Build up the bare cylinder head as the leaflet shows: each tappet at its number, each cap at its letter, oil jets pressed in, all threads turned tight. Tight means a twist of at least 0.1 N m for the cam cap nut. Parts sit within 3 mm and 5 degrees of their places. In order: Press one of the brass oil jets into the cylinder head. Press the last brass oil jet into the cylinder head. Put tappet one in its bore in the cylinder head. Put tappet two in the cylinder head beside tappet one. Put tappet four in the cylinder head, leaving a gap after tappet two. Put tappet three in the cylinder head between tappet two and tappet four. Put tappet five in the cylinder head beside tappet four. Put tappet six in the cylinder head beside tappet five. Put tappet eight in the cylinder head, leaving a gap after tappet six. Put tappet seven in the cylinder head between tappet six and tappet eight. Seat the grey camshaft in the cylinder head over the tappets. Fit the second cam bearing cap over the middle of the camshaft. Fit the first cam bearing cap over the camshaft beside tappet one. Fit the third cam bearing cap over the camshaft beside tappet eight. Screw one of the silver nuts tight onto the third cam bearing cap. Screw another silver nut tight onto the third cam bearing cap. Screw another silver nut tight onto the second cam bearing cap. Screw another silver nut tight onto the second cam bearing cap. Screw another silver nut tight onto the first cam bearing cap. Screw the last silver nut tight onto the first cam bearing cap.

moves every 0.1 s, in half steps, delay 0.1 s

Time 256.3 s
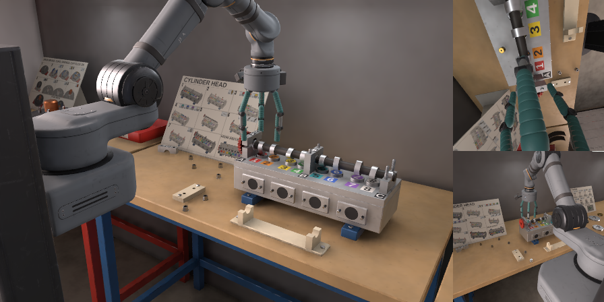C519 R527585532500600502491502400093e491485493

R499500502
hold
hold
R499490502
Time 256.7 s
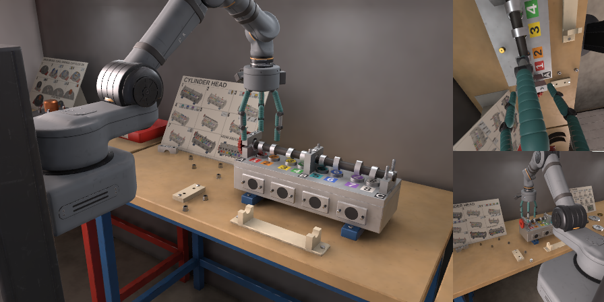C519 R527585532500600501491501400093e491486493

R499478502
R499472502
R497474500
R498476499
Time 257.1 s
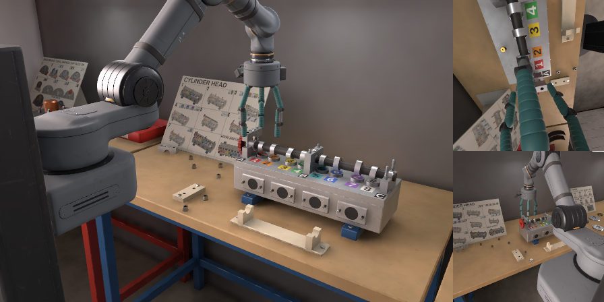C519 R528581533501600501491501400093e490484492

R499478502
R499486502
hold
hold
